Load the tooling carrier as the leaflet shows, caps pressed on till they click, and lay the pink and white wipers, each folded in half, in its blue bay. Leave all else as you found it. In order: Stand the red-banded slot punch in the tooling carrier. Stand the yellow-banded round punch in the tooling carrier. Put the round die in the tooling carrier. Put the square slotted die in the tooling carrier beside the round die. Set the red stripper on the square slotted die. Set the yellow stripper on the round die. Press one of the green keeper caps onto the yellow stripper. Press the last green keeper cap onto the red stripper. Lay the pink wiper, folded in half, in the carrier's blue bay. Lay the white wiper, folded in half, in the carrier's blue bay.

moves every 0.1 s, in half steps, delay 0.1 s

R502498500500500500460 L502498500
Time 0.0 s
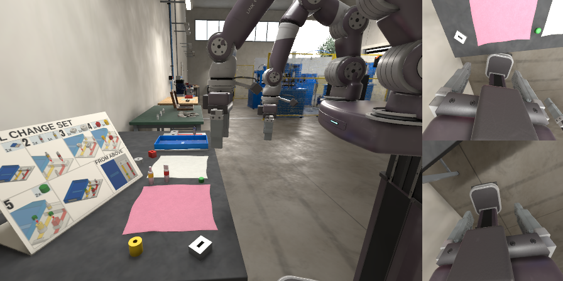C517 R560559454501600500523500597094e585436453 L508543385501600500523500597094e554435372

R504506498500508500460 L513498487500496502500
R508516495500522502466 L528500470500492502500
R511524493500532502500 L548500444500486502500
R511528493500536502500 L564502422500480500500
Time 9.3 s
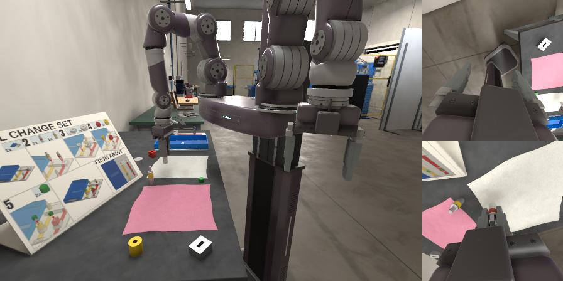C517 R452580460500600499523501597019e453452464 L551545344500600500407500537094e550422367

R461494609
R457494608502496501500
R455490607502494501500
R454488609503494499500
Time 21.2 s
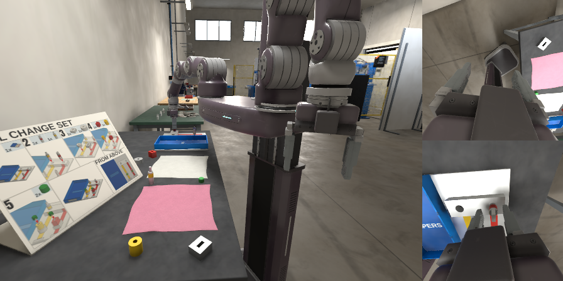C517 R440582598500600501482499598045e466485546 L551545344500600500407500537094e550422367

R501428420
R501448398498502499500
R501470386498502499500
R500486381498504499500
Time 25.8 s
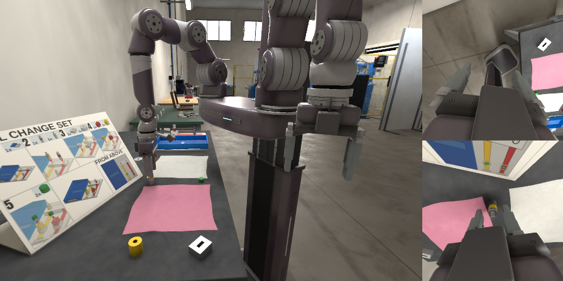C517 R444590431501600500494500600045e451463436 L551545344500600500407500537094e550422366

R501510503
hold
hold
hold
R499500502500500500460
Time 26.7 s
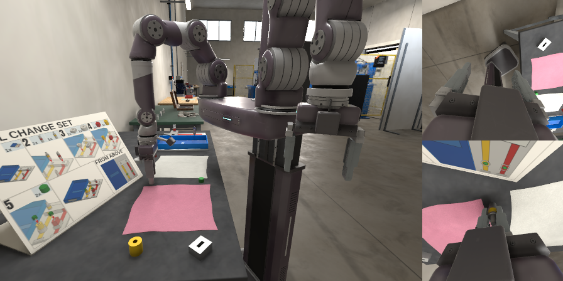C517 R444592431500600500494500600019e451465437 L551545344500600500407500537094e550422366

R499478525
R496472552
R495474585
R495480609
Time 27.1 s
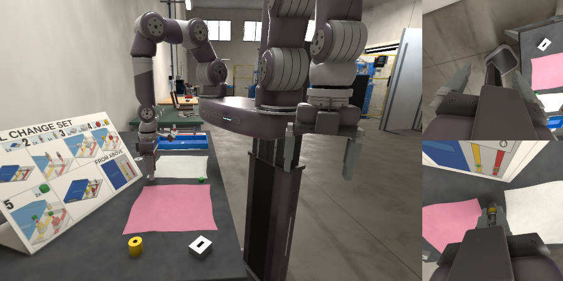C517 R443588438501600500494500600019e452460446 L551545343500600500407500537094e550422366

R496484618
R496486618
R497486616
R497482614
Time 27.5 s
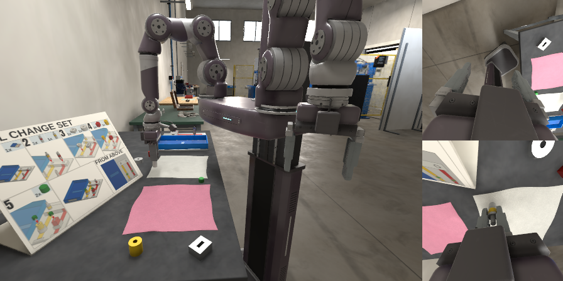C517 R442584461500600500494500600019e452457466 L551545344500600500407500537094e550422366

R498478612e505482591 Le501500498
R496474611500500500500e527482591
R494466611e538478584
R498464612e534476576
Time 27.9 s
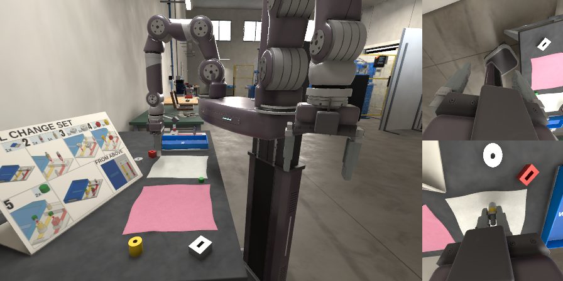C517 R441580484500600499494501600019e455453485 L551545344500600500407500537094e550422366

R501470615
R503480616
R503488616
R501492615
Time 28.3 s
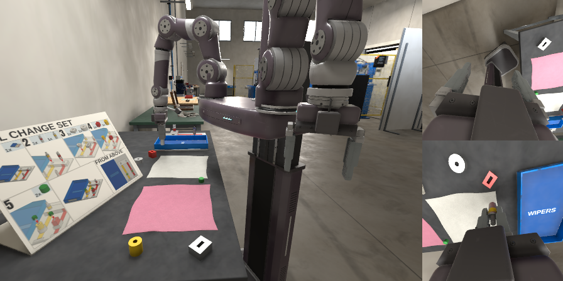C517 R441575507500600499494501600019e460451500 L551545344500600500407500537094e550422366

R501494615
R501496615
R501498615
R500498617
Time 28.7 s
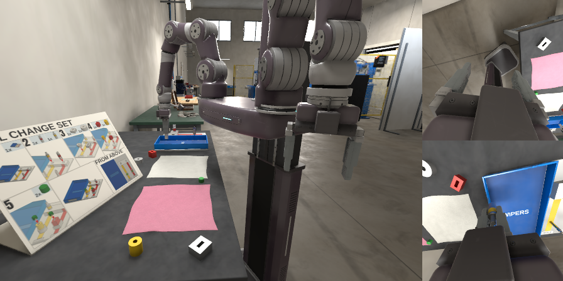C517 R441574530500600499494501600019e463454513 L551545344500600500407500537094e550422366

R500500617
R499500614
R499502614
R498504612
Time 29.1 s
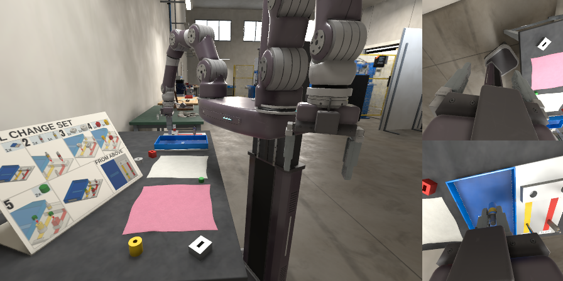C517 R441574554500600499494501600019e466460525 L551545344500600500407500537094e550422366

R499506608
R499508591
R499510568
R500510542
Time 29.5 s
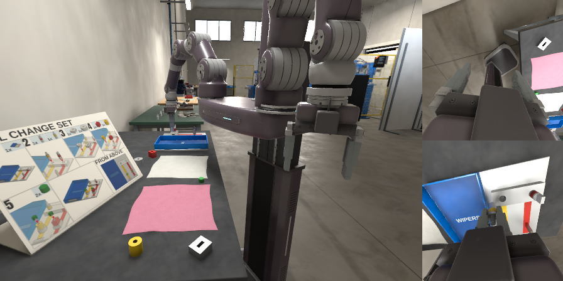C517 R441577575500600499494501600019e467470535 L551545344500600500407500537094e550422366

R500510519
R499510504
R499508497
R499504497
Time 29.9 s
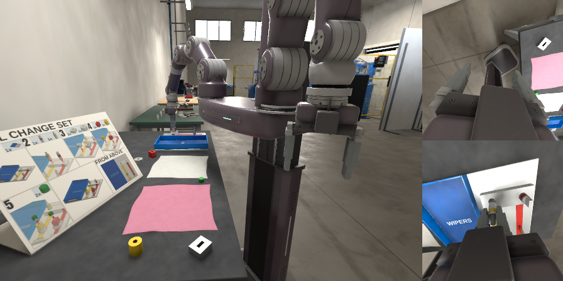C517 R441579579500600499494501600019e466473536 L551545344500600500407500537094e550422366

R501504498
hold
hold
hold
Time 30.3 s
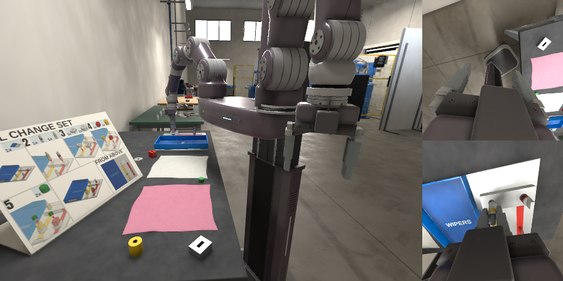C517 R441580579500600499494501600019e466473537 L551545344500600500407500537094e550422366

hold
hold
R500496494
hold
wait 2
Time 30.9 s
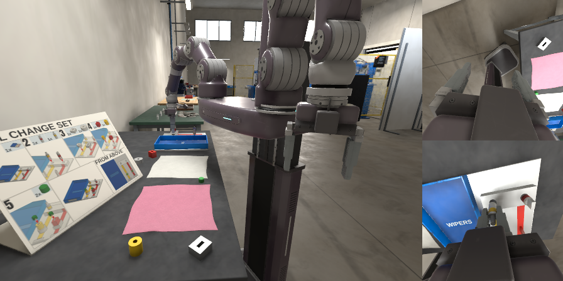C517 R441580578500600499494501600019e466473536 L551545344500600500407500537094e550422366

R501502498502500501500
R499508497
R499510497
R499510497
R501510498
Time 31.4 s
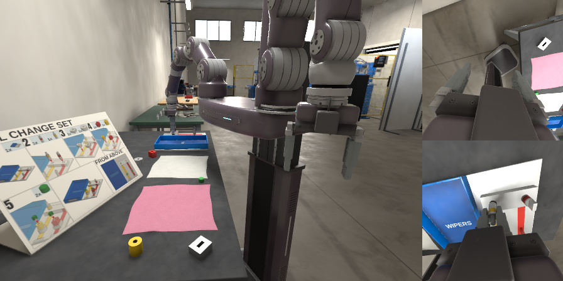C517 R441582578500600500494500600019e466475537 L551545344500600500407500537094e550422366

R501510498
hold
R501504496
hold
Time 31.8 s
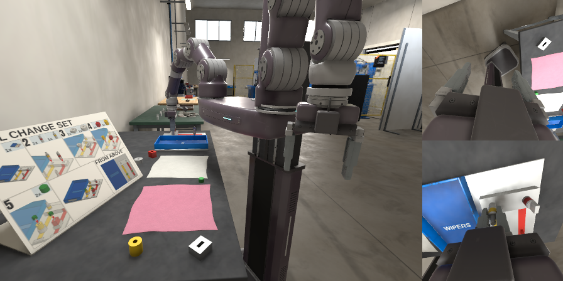C517 R441584578500600500494500600019e466476537 L551545344500600500407500537094e550422366

hold
R501506496
R501514496
R501516496
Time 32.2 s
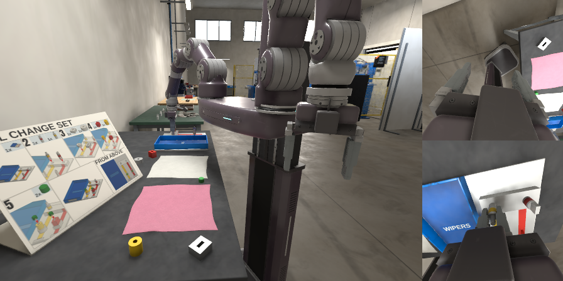C517 R441586578500600501494499600019e465478537 L551545344500600500407500537094e550422366

R501512496
R501510496
R501508496
hold
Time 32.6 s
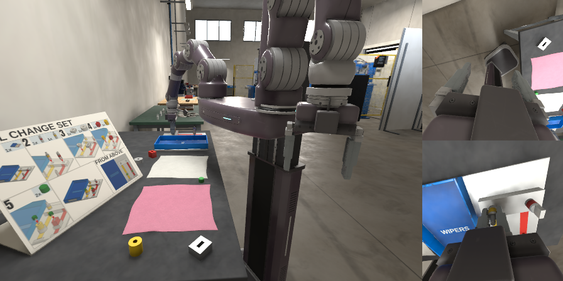C517 R441589578500600501494499600019e465480538 L551545344500600500407500537094e550422366

hold
R501500496500500500539
hold
hold
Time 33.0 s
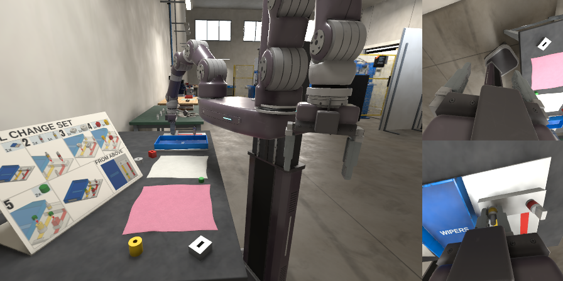C517 R441589578500600500494500600058e465480538 L551545344500600500407500537094e550422366

hold
R500494500
R499472497
R498448493
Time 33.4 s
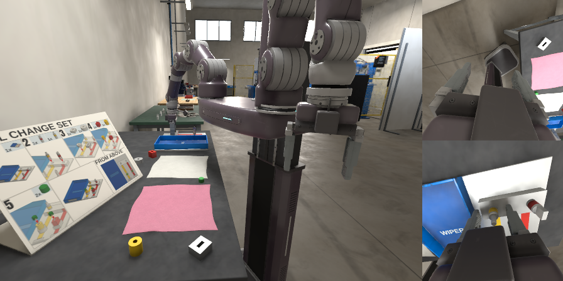C517 R441589578500600500494500600058e465478537 L551545344500600500407500537094e550422366

R492426476
R485420454
R474440425
R469472404
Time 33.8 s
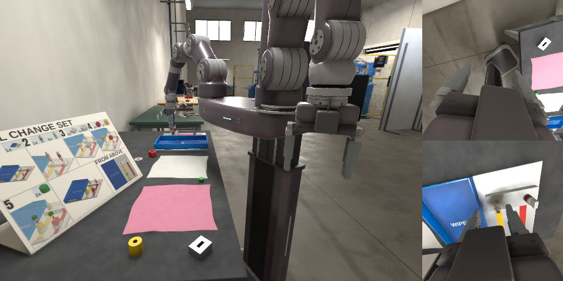C517 R439574572499600501494499600058e465464530 L551545344500600500407500537094e550422366

R467496392
R468508393
R469516391
R471520392
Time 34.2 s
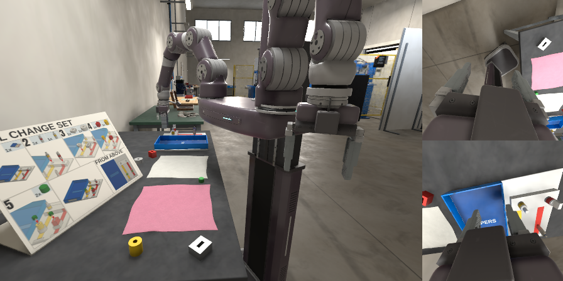C517 R432574550500600501494499600058e459459519 L551545344500600500407500537094e550422366

R471522392
R473524392
R474524391
R474524391
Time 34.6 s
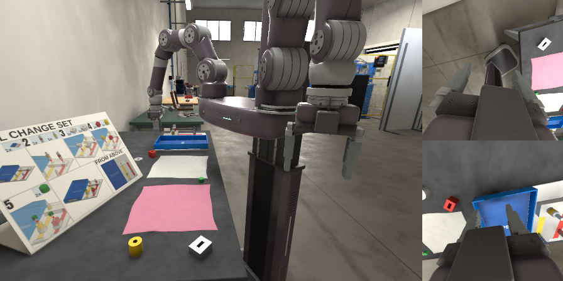C517 R426579528500600501494499600058e452460508 L551545344500600500407500537094e550422366

R474526391
R474526391
R475526391
R473526392
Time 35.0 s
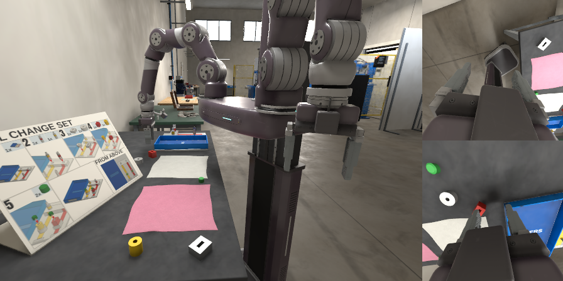C517 R420584506500600502494498600058e445463494 L551545344500600500407500537094e550422366

R475526399
R478524407496500501500
R485518431
R489512454
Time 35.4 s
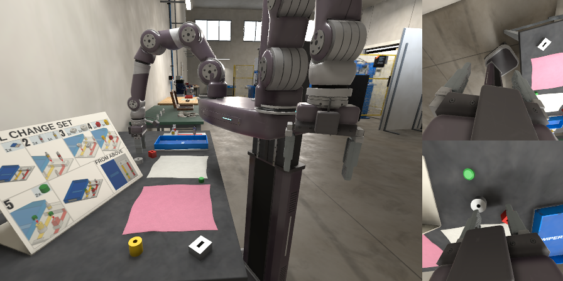C517 R415589487501600501494499600058e441467482 L551545344500600500407500537094e550422366

R494504476
R498500493
hold
hold
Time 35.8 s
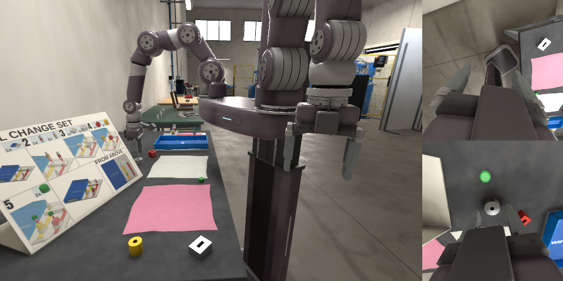C517 R414590482500600500494500600058e440468481 L551545344500600500407500537094e550422366

hold
hold
R501500503
hold
hold
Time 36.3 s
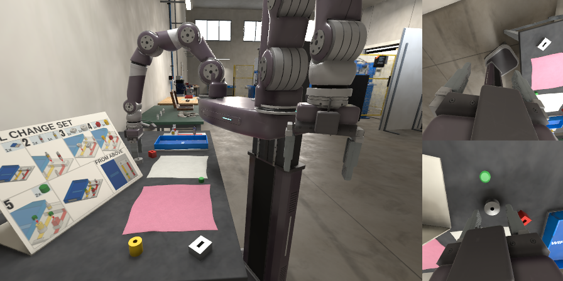C517 R414590483500600500494500600058e440468481 L551545344500600500407500537094e550422366

hold
R503512499500500500504
R505528498
R505536498
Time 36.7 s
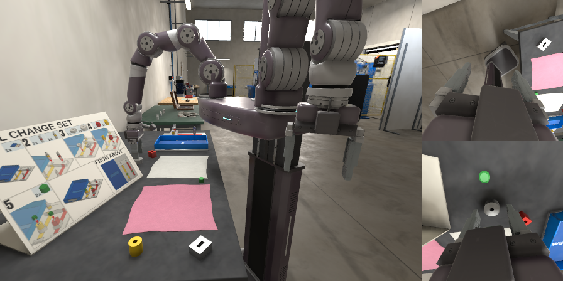C517 R415593482500600500494500600062e439470481 L551545344500600500407500537094e550422366

R504536499
R502526501
R502516501
R502506501
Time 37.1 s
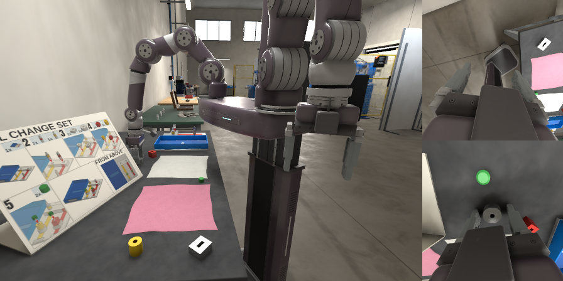C517 R415599482500600500494500600062e437475481 L551545344500600500407500537094e550422366

hold
hold
hold
R500498500500500500460
R500498500500500500460
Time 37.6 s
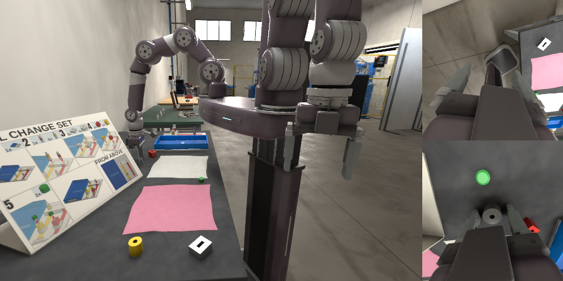C517 R415599482500600500494500600061e437476481 L551545344500600500407500537094e550422366

R502500501500500500460
R502500501500500500490
R504496501500500500490
R506474506502500501490
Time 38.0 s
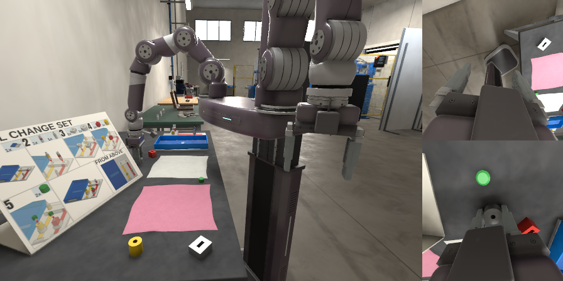C517 R415599482500600500494500600040e437476481 L551545344500600500407500537094e550422366

R511450517
R529436544
R546436572
R554448592
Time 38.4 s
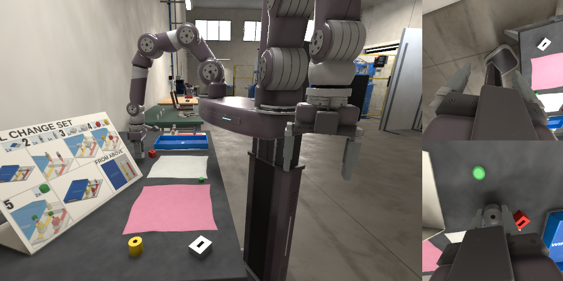C517 R419590488500600500494499600040e443464487 L551545344500600500407500537094e550422366

R558462599
R559474602
R558480604
R560484605
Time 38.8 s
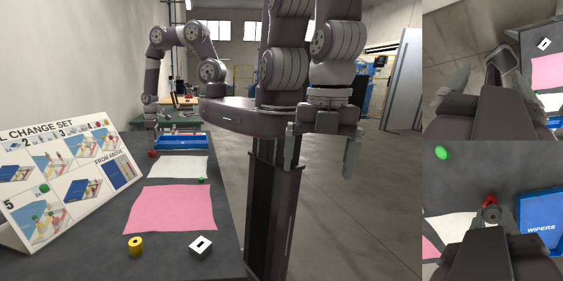C517 R431582508499600500494500600040e452458501 L551545344500600500407500537094e550422366

R563484603
R564484604
R564484604
R564484604
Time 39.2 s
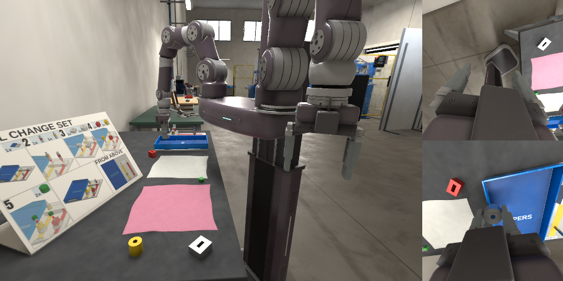C517 R443579529499600499494501600040e463456515 L551545344500600500407500537094e550422366

R563484602503498499500
R564486600
R563486602
R565486602
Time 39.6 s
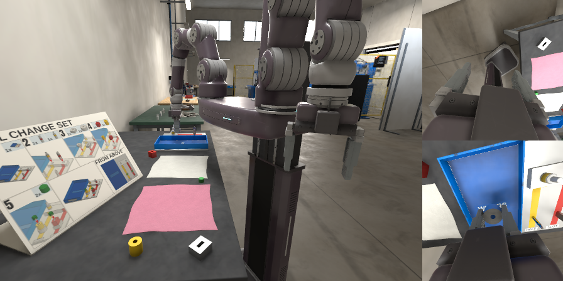C517 R458577553499600500493500600040e474456526 L551545344500600500407500537094e550422366

R563486602
R562488599
R558492593
R547498575
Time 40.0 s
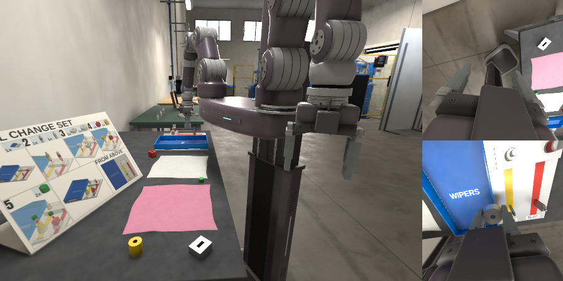C517 R469575571499600499494501600040e483460535 L551545344500600500407500537094e550422366

R533504555
R517508530
R505510508
R500508500503500499500
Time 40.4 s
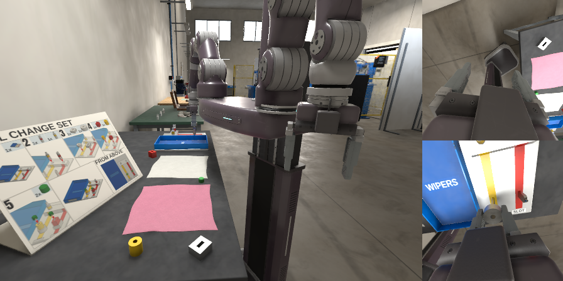C517 R475576580500600500494500600040e486464539 L552545344500600500407500537094e550422366

R499506497
R499504497
hold
hold
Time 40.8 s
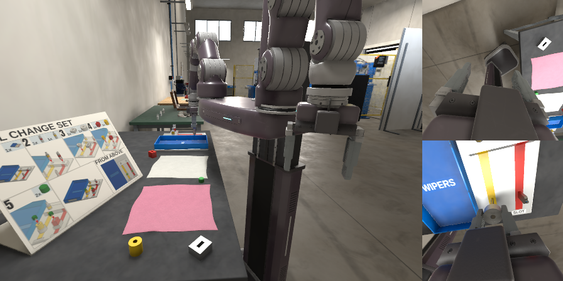C517 R475578580500600500494500600040e486465539 L551545344500600500407500537094e550422366

hold
hold
hold
R499496496
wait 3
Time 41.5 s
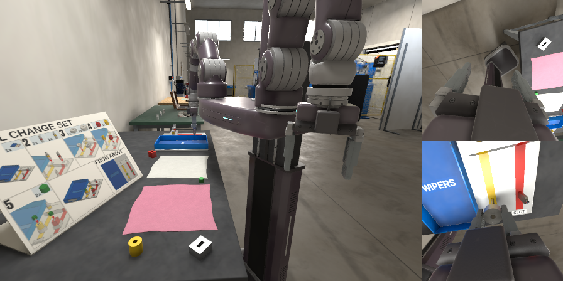C517 R475578580500600501494499600040e486465539 L551545344500600500407500537094e550422366

R499506497
R499514497
R500518500
R500518500500500500500
R501520498
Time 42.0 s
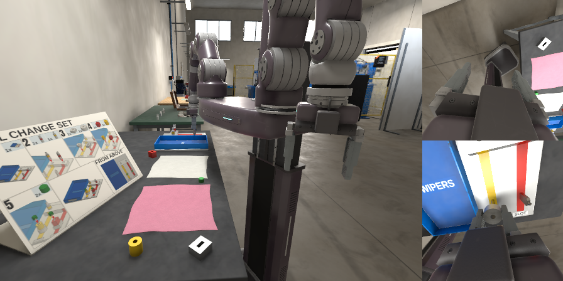C517 R475581580500600500493500600040e485468541 L551545344500600500407500537094e550422366

R501518498
hold
R499500497
hold
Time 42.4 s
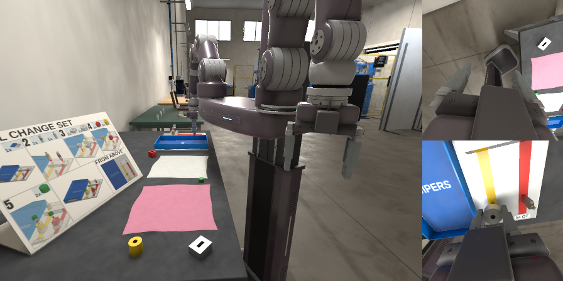C517 R475585580500600500494500600040e485470541 L551545344500600500407500537094e550422366

hold
R501516498
R501536498
R501542498
